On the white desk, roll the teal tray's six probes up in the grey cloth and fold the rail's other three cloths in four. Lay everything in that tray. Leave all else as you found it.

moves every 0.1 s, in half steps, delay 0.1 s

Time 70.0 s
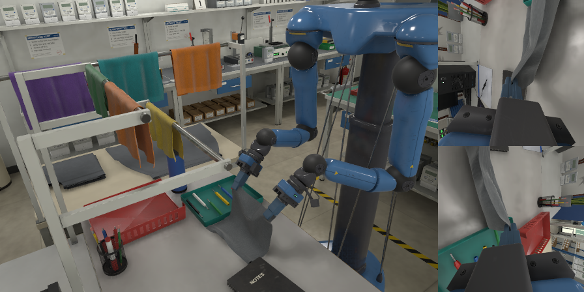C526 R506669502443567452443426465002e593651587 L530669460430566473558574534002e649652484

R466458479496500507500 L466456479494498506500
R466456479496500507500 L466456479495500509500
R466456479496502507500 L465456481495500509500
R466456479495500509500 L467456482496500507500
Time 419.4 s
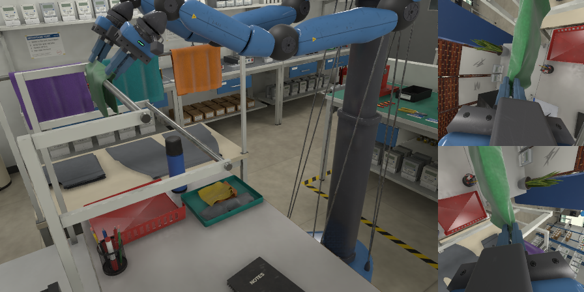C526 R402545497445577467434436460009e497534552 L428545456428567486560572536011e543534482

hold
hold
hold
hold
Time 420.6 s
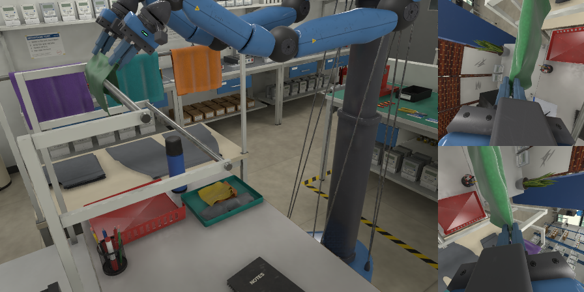C526 R406539499443575466436433461009e498538552 L431539458427567486560572536011e543536483

R520490509498500504500 L517488510
R522492510496500503500 L519490511
R523492511496500503500 L521492512499500502500
R524492514498500504500 L525494512
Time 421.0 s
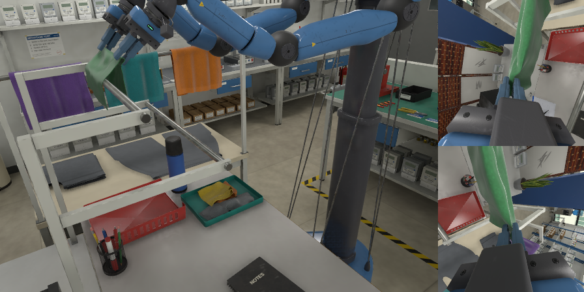C526 R410537501441573465438431462009e499544553 L434536460427567486560572537011e543539483

R526496515498500504500 L527492513497500501500
R527494513498500504500 L527494513497500501500
R529496514498500504500 L528494516499500502500
R529496514498500504500 L529496514499500502500
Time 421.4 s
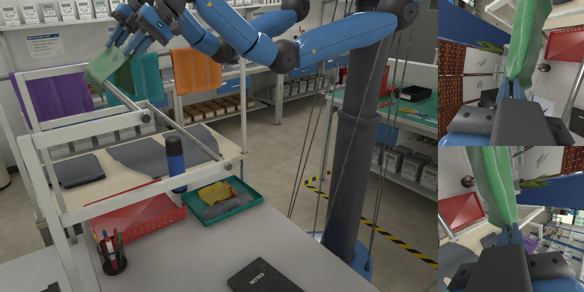C526 R415535504439570464440429463009e501550554 L440535463427566485559573535011e545545485

R531496515498500504500 L531496515499500502500
R531496515498500504500 L531496515499500502500
R532496513496500503500 L533498515499500502500
R532496513496500503500 L533498515499500502500
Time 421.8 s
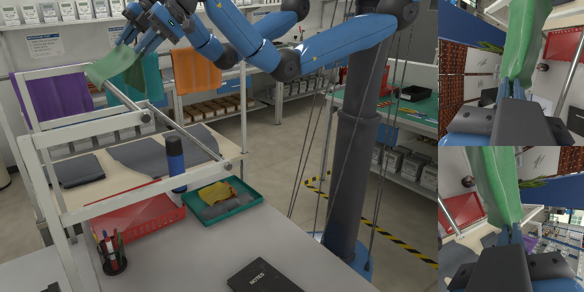C526 R422535507437568463442427465009e503556555 L446534466425565485557574535011e547552486

R533498514498500504500 L533498514499500502500
R533500514498500504500 L533498514498500504500
R533500514498500504500 L533500514496500503500
R536502513498500504500 L535502515496500503500
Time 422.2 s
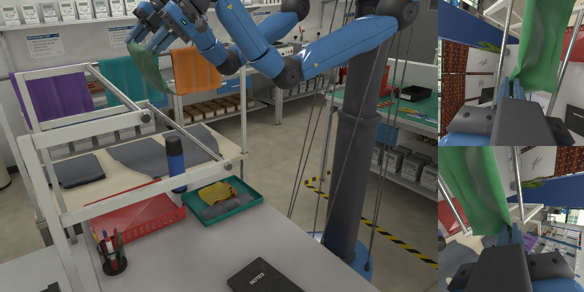C526 R429534510435565461444424466009e506562556 L454534469424563484556576534011e549558488

R538506514498500504500 L538504514498500504500
R540506514498500504500 L538508514498500504500
R540506514498500504500 L541510513496500503500
R541510513498500504500 L541510513496500503500
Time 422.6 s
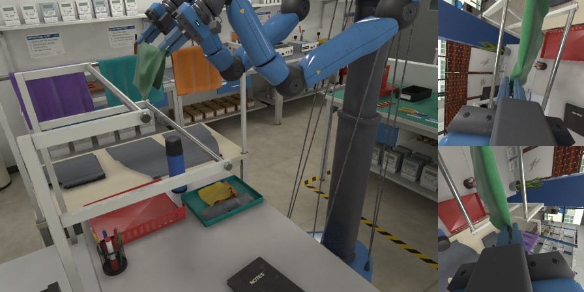C526 R437535513433563460447422467009e510569557 L462535472422561483554578533011e552565490

R543512512496500503500 L541510513498498504500
R541512511496500503500 L541512513498498504500
R540514510498500504500 L541514511496500503500
R540516508498500504500 L542516509496500503500
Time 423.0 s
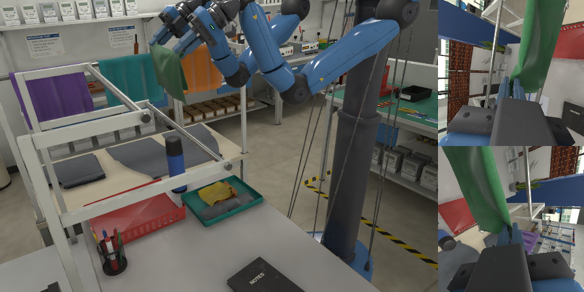C526 R446538516431560459449420469009e515575558 L471538475421558481551580531011e557573492

R540516508498500504500 L540516508498500504500
R539516507498500504500 L537516506498500504500
R536518504498500504500 L536516504498500504500
R532518502498500504500 L534518503496500503500
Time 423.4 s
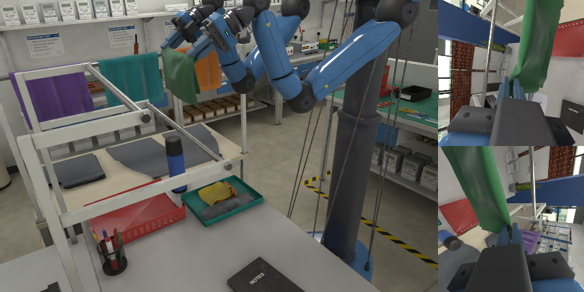C526 R455541518429557458451418471009e521582559 L479541477419555480549582530011e563580494

R531518499498500504500 L532520502496498503500
R532520498500500500500 L529522499500498500500
R532524498 L530524497502500496500
R532530493502500496500 L532528493502500496500
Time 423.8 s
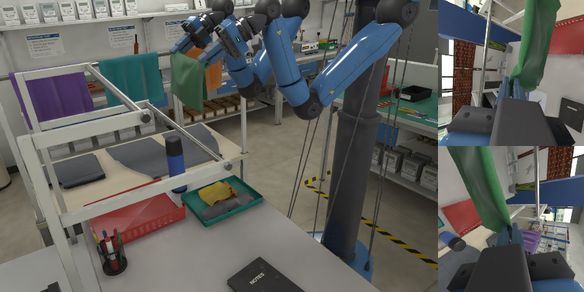C526 R462546518428555457453417471009e527588560 L486546477418554478547583529011e569586495

R533532491503500495500 L533530491502500496500
R536534490503500495500 L536534490503500495500
R536538489503500495500 L536538489
R536540486 L536540486502498496500
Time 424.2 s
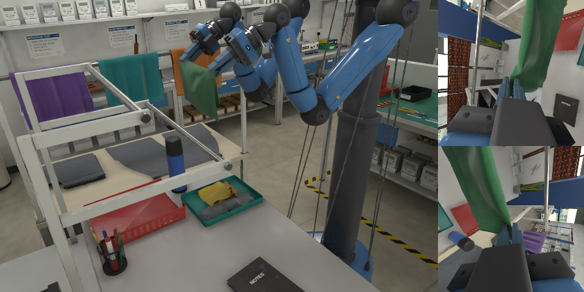C526 R469553516430558458450419470009e534592561 L494552475420557479550581530011e575591494

R534542485504498497500 L534542485503498495500
R532544484504498497500 L532544484503500495500
R530546483503500495500 L531546482502500496500
R529548481 L529548481502500496500
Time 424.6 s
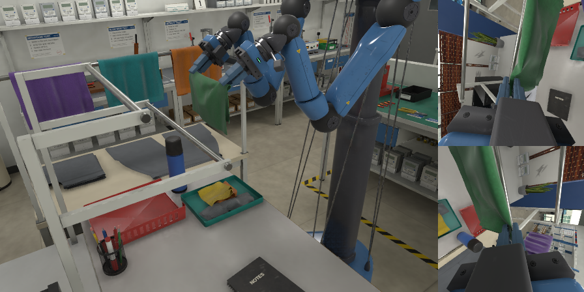C526 R476562513432561459449420468009e542598563 L501562472422559480552579532011e584597493

R526546479502500496500 L526546479502500496500
R523546480503500495500 L523546480503500495500
R520548481503500495500 L518548480503498495500
R517550479503500495500 L517550479503498495500
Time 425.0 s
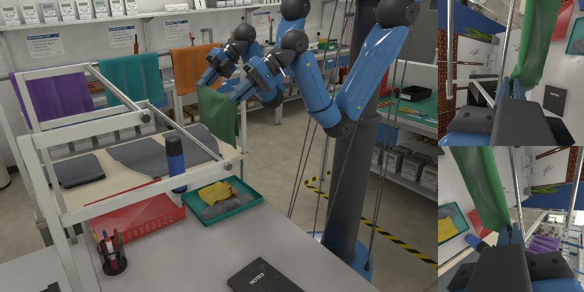C526 R482573508434564460446423467009e550601566 L507572467424562481555577533011e594602492

R515552478505500494500 L515550478503500493500
R513554477505500494500 L514552476503500493500
R514556476503500493500 L512556475503498493500
R512556475504500491500 L514560476504498491500
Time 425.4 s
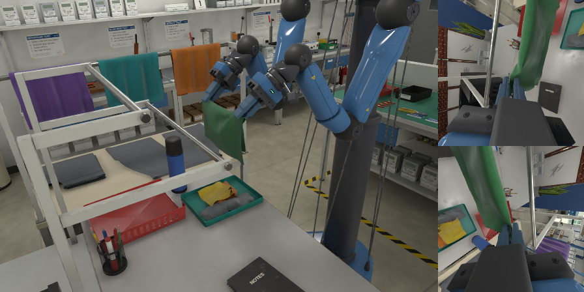C526 R485584503437568463442427465009e555604568 L510584463427566482558574535011e601605492

R512560475504500491500 L514560476504500491500
R509560476504500491500 L510560474503500493500
R509560477503498493500 L509560477504500491500
R508558479505498494500 L508558479504498491500
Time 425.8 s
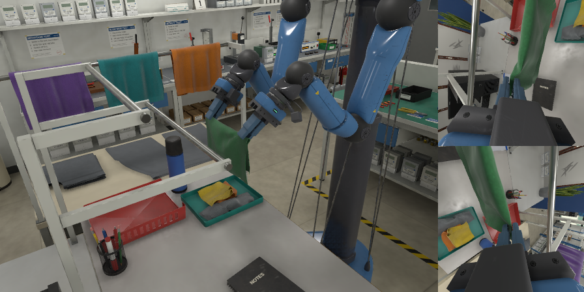C526 R488597498441573465437432463009e557605570 L513597457432571484562569538011e608607493

R507552481505500494500 L507552481503498493500
R505532489503500495500 L503532488502500496500
hold
hold
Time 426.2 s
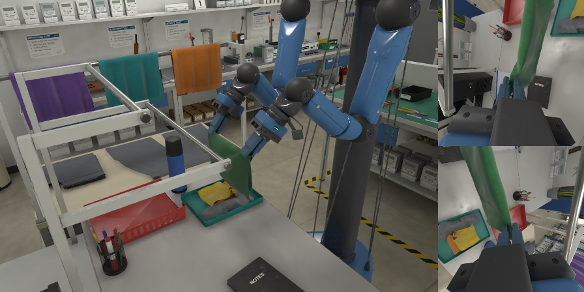C526 R489608494445577467435436460009e559605570 L514608453435575485566564540011e611608493

hold
hold
hold
hold
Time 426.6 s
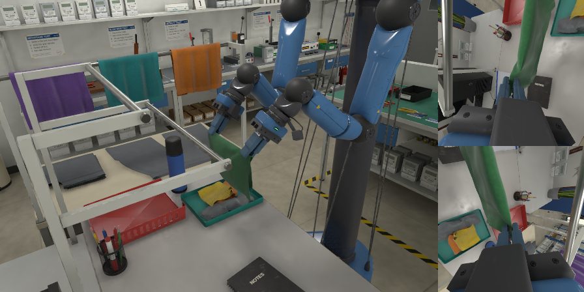C526 R489608494445577467434436460009e559605570 L514608453436575485566564540011e611608493

hold
hold
R501522494502500496500 L501520494502500496500
R501544489503500493500 L501542489503500493500
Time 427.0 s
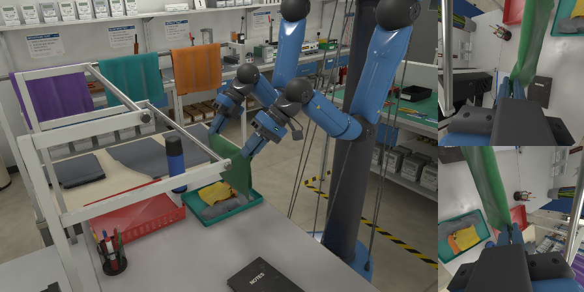C526 R489608494445577467434436460009e559605570 L514608453435575485566564540011e611608493

R500548487 L498550486
R495546487502500496500 L496548485504500497500
R494544488 L495546487504500497500
R493542488501500498500 L494544488
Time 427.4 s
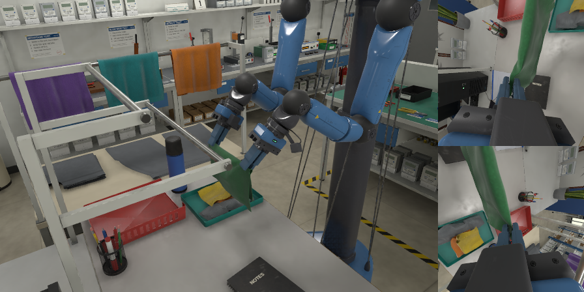C526 R489618491448580469432439459009e559605570 L513618450438578487568561541011e612608493

R493542488501500498500 L493542488501500498500
R491540487501500498500 L491540487
R488538488501500498500 L488538488502500496500
R486536487501500498500 L486538487
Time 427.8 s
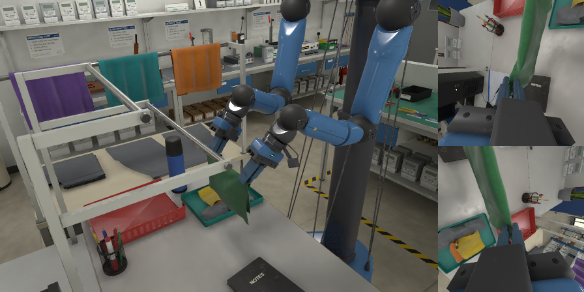C526 R487628488449581469431441458009e558605570 L512627447439579488569559542011e612608493

R484536488502500496500 L486536487501498498500
R485532490 L485532489501498498500
R492518494 L491518496
R498506499
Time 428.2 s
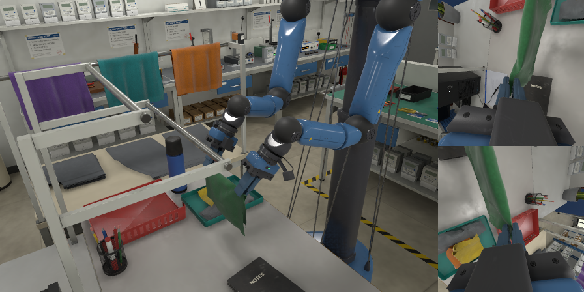C526 R484635485451582470430443458009e556604568 L508635444441580489570557543011e609607491

L502498501
hold
hold
L500502500
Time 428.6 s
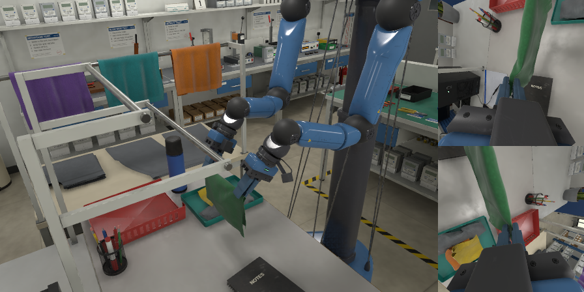C526 R483636485451582470430443458009e556604568 L508636444441580489570557543011e609607491

R500508500e499508497 L500508500e498508499
R500522500e499522497 L500522500e498522499
R500536500e501536498 L500536500e498536499
R500546500e500542500 L500546500e500542500
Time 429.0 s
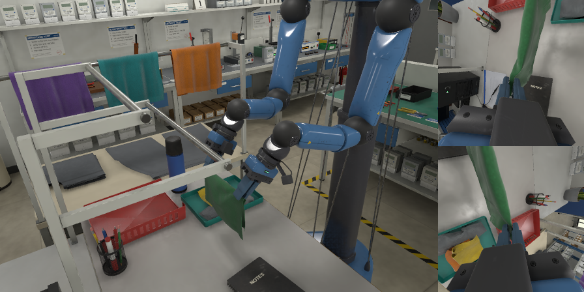C526 R483639485451582470430443458009e556606568 L508638444441580489570557543011e609610491

R500552500e500542500 L500552500e502542501
R502546501e500540500 L502546501e502540501
R502538501e500540500 L502538501e500540500
R502538501e499540497 L500538500e498540499
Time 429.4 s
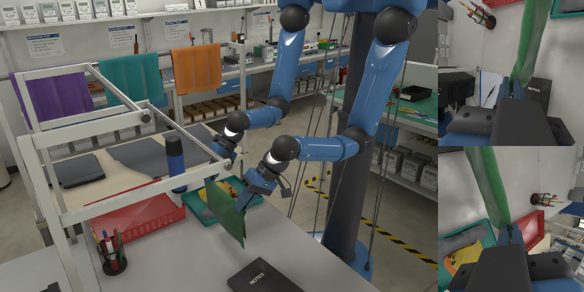C526 R483650485451582470430443458009e556615568 L508649444441580489570557543011e610619491

R500538500e499540497 L500538500e498540499
R500540500e499540497 L500538500e498540499
R500538500e499540497 L500538500e500540500
R499536502e498540499 L500536500e498540499
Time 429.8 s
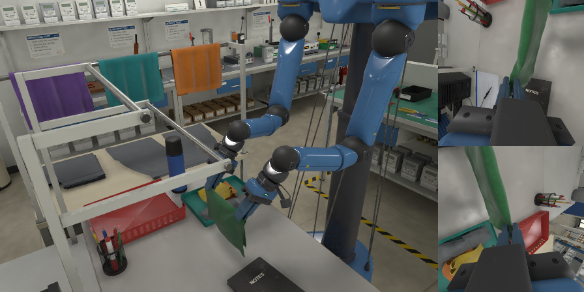C526 R483658485451582470430443458009e556624568 L508658444441580489570557543011e610628491

R500528500e499540497 L502528501e496540498
R502514501e499526497 L501514503e496526498
hold
R500500500
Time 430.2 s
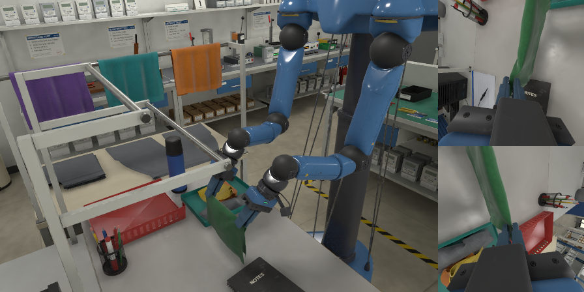C526 R483664485451582470430443458009e556632568 L508664444441580489570557543011e609636491

hold
hold
hold
hold
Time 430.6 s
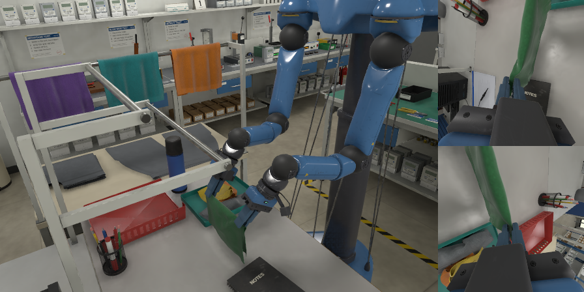C526 R483664485451582470430443458009e556632568 L508664444441580489570557543011e609635491

hold
L500500500
hold
hold
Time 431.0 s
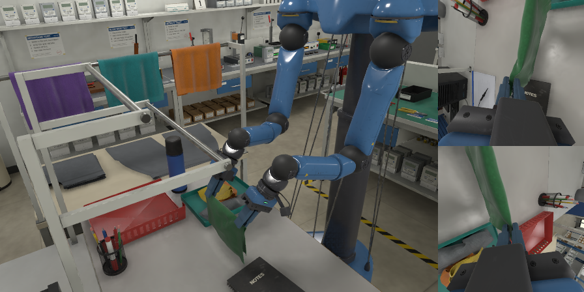C526 R483664485451582470430443458009e556632568 L508664444441580489570557543011e609635491

R496504498 L495506496
R490510493 L488512492500502500500
R486514491 L486516491
R488514492 L488516492
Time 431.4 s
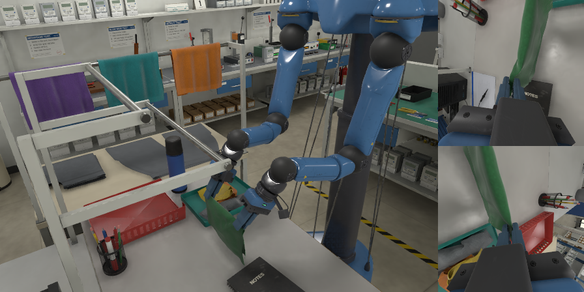C526 R482666484451582470430443458009e555631567 L506666443441580489570557542011e608635490

R494512495502500501500 L494516495
R496512498 L497514496
R502510501 L501510498
R505508503 L505508503
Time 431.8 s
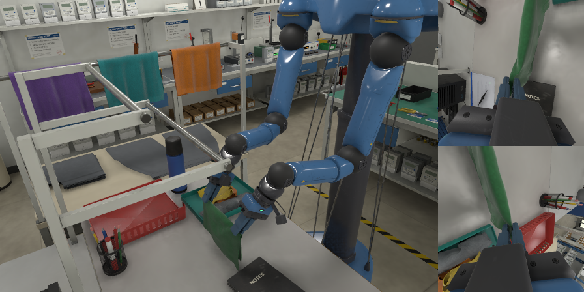C526 R480669483451582471430443457009e554631566 L505669442441580489570557542011e607635489

R511508505 L511508505
R514508507 L514508507
R518506509 L518506509
R519504511 L519504511
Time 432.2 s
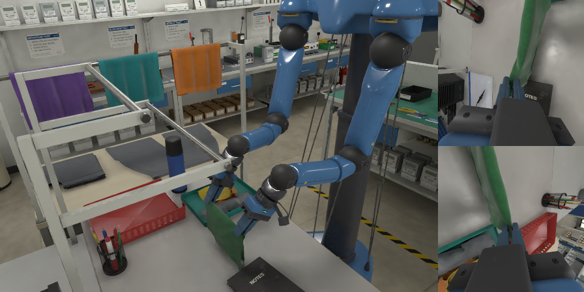C526 R483671484451582471430443457009e556632567 L507671443441580489570557542011e609635491

R521506512 L523506513
R523508513 L523508513
R523506513 L521508512
R521508512 L521506512
